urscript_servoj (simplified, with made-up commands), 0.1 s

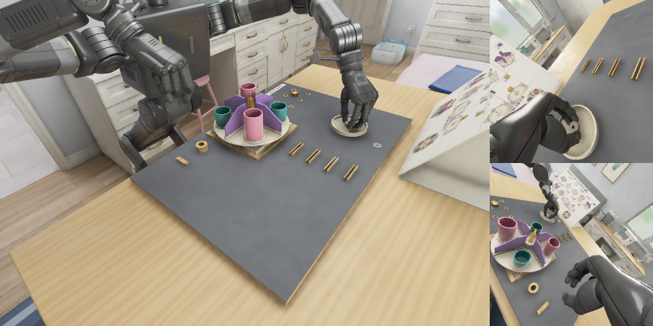R joints 137 75 -100 133 -83 73 -143, 368 -202 1075, 0 0 -100, 91 41 0, 15, tips 15 32 124, 24 62 125, 7 62 126, -10 41 66, -21 39 59. L joints 114 32 -119 79 98 -40 16, 634 172 922, 0 0 -100, -87 50 0, 16, tips 15 -29 124, 24 -59 125, 6 -61 126, -10 -40 62, -21 -40 56. Torso joints 233. Base. Camera 839 -500 1341, -51 55 -66, 76 65 -5
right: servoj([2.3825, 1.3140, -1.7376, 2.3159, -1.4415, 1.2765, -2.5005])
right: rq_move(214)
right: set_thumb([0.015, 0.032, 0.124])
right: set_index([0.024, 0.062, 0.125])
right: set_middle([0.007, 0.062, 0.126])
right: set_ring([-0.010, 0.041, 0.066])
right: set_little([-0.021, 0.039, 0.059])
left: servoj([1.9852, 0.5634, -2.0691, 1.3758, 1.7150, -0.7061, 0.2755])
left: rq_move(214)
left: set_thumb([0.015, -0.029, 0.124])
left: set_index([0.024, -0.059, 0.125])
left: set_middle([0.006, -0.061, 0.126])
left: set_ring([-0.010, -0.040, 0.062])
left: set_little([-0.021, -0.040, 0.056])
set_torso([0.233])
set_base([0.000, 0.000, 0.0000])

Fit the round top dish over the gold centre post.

right: servoj([2.3873, 1.3173, -1.7342, 2.3167, -1.4368, 1.2804, -2.5023])
right: rq_move(213)
right: set_thumb([0.015, 0.031, 0.124])
right: set_middle([0.007, 0.062, 0.125])
right: set_little([-0.021, 0.040, 0.058])
left: servoj([2.0768, 0.5667, -2.0669, 1.4487, 1.7236, -0.7602, 0.3392])
left: rq_move(252)
left: set_thumb([0.016, -0.044, 0.120])
left: set_index([0.023, -0.052, 0.123])
left: set_middle([0.005, -0.052, 0.123])
left: set_ring([-0.010, -0.040, 0.059])
left: set_little([-0.020, -0.041, 0.055])
set_torso([0.232])
set_base([0.000, 0.000, -0.0005])
